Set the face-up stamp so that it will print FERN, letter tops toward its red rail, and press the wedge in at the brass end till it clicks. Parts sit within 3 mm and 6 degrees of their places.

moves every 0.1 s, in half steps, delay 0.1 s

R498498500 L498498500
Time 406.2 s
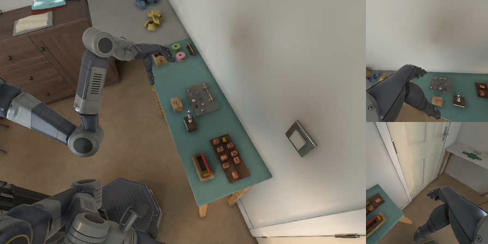C560 R474657253522587543565520426096t515488623i521606624m504606625r487607622l472604602e405666280 L467634379528595491441510420096t515512623i521394624m504394625r487393622l472396602e407643319

Lm500502500
Li498500500m500519499r500511501l500502501
Li496500500m500544485r500542494l502524507
Li495500500m502555462r502563467l506554496
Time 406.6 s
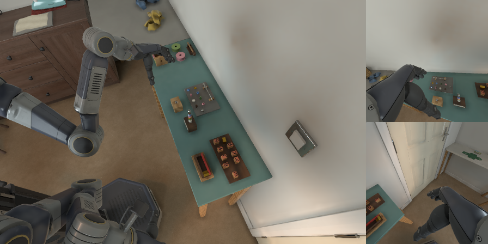C560 R474656253522587543565520426096t515488623i521606624m504606625r487607622l472604602e405666280 L467634380528596491441510420096t515512623i520394624m504407625r487401622l472398603e407643319

Lm502540457r503550448l507560468
Li498500500m502517470l505538455
Ll501511465
Lm500501494l500500486
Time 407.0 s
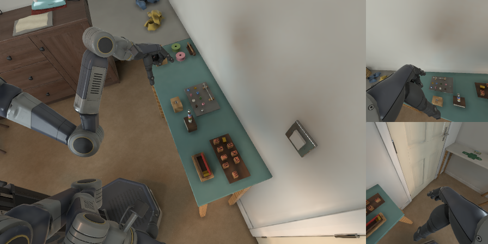C560 R474656253522587543565520426096t515488623i521606624m504606625r487607622l472604602e405666280 L467634379528596491441510420072t515512623i516395624m506457579r490461571l479462566e407643319

Lm500500495r500500498l500498495
Lr500499496l501499497
L496494503502500498500r500499496
L497486508503498496500r500500498l500500499e502502512
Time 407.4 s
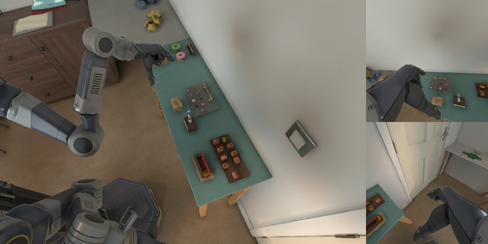C560 R474657253522587543565520426096t515488623i521606624m504606625r487607622l472604602e405666280 L467634380528595491441510420072t515512623i515395624m506457574r490460568l479461560e407643319

L500478516507498493500r500500499e503504520
L501470522509498491500e503504526
L499462526511496488500e502506532
L498454531514496486500e501508540
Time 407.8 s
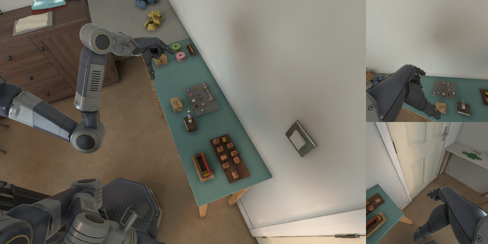C560 R474656253522587543565520426096t515488623i521606624m504606625r487607622l472604602e405666280 L468628384534594497443518420072t515512623i515394624m506457574r490460566l479461560e408644322

L498448533516498486500e502508546
L498444533518498483500e501508550
L498442531520498483500e495510555
L496442529522498483500e492512562
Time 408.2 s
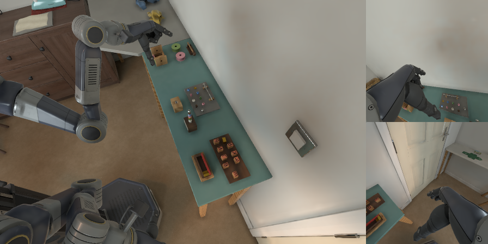C560 R474657253522587543565520426096t515488623i521606624m504606625r487607622l472604602e405666280 L469615392545588512448537423072t515512623i515394624m506457574r490460566l479461560e408646335

L495442525522500485500e489512566
L494446519522502485500e483512569
L496450513524504487500e475512570
L497460506525506489500e469512571
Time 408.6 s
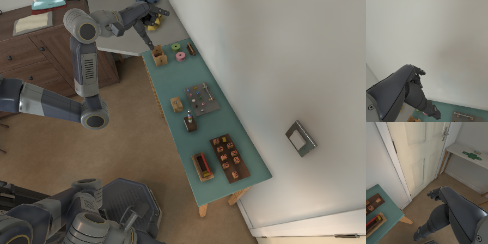C560 R474656253522587543565520426096t515488623i521606624m504606625r487607622l472604602e405666280 L469603397554580526452555432072t515512623i515394624m506457574r490460566l479461560e404648350

R498500498 L498470500523508493500e465512571
L499482496522510495500e459512572
L501498490520512497500e453512569
L500514486516514502500e446512564
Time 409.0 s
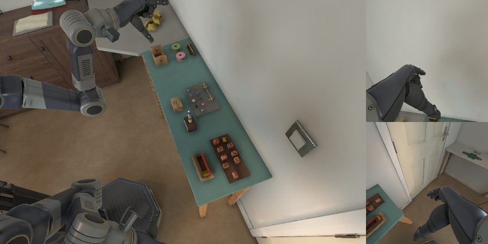C560 R474657253522587543565520426096t515488623i521606624m504606625r487607622l472604602e405666280 L469599397559572535450567445072t515512623i515394624m506457574r490460566l479461560e395651365

L500528482513516504500e441510560
L499542478509516507500e437510555
L497556476506516511500e434508549
L493568475502518514500e431506544
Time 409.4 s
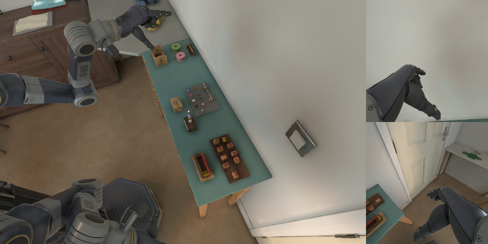C560 R474657253522587543565520426096t515488623i521606624m504606625r487607622l472604602e405666280 L469606394559573535442569456072t515512623i515394624m506457574r490460566l479461560e385653375

L488580473498518514500e428508536
L484586472492516515500e429506530
L478590471488516518500e430504523
L474592469486514518500e434504517
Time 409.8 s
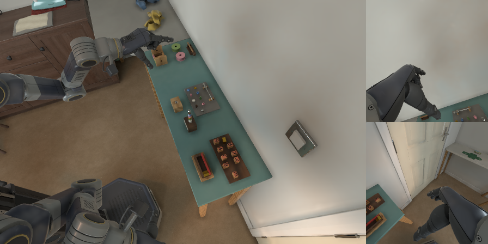C560 R474657253522587543565520426096t515488623i521606624m504606625r487607622l472604602e405666280 L467625388555580525430560462072t515512623i515394624m506457574r490460566l479461560e369655383

L469590466484512516500e435504513
L465588462480512517500e439504508
L462582461478512517500e444502503
L462576461478510517500e450500501
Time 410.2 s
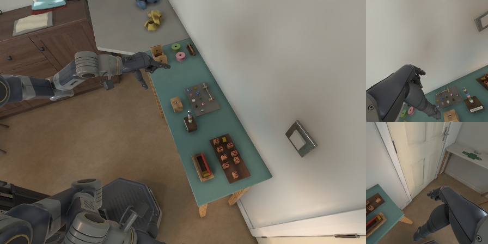C560 R474657253522587543565520426096t515488623i521606624m504606625r487607622l472604602e405666280 L458647378544589507418543462072t515512623i515394624m506457574r490460566l479461560e351656385

L462568461478506515500e453500498
R498500498 L464560460478506513500e459500497
L467550462479506511500e463500497
L469542466481504509500e469500494
